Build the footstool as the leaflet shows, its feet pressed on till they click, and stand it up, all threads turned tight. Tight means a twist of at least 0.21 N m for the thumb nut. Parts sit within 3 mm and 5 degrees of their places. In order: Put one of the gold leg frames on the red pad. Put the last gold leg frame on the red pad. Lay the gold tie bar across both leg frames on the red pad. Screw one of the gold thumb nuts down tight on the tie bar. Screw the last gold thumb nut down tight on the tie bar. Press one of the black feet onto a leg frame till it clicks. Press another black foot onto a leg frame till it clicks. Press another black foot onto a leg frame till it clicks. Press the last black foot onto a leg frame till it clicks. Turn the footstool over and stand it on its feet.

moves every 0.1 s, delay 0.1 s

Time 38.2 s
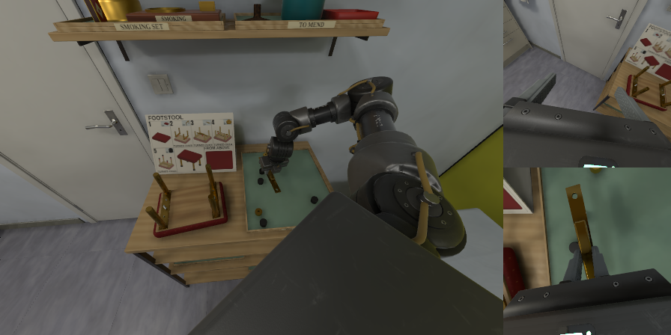C546 R521642377489594532595500532019e583550361 L358555243460559571590509543110e380519133 E459546

R471469473500481500500
R471469473500482500500
R472468473500481500500
R471468473500481500500
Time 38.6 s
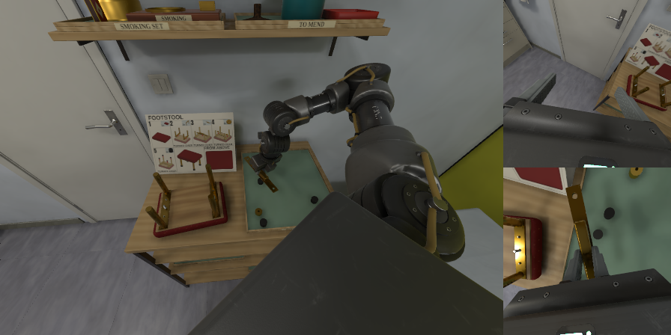C546 R509629366481594529583500556019e577543363 L358555243460559571590509543110e380518133 E459546

R472469473500481500500
R471469473499481500500
R470473474499481500500e475478501
R468480477500481500500e474481502
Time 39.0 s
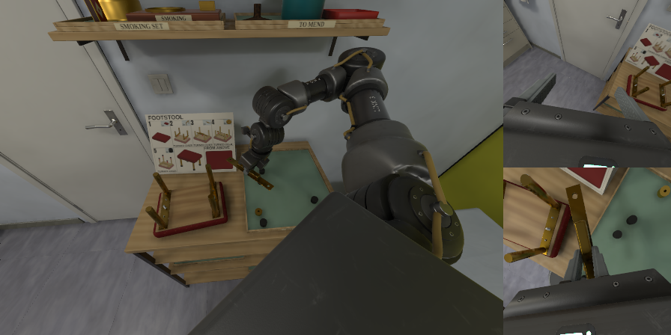C546 R498616355474594522565500576019e569535364 L358555243460559571590509543110e380519133 E459546

R465491481500481500500e470490503
R462501485500481500500e469500504
R460511490500482500500e468508505
R458518493500482501500e466515504
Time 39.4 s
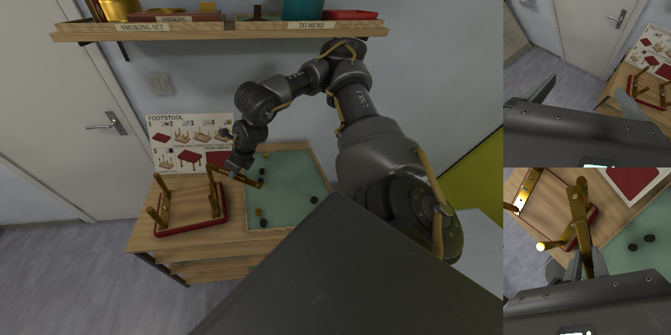C546 R483614348470594515542500591019e556530365 L358556243460559571590509543110e380519133 E459546

R457522494500481501500e465517503
R457522494500481501500
R457522494500481501500
R457523494500482501500
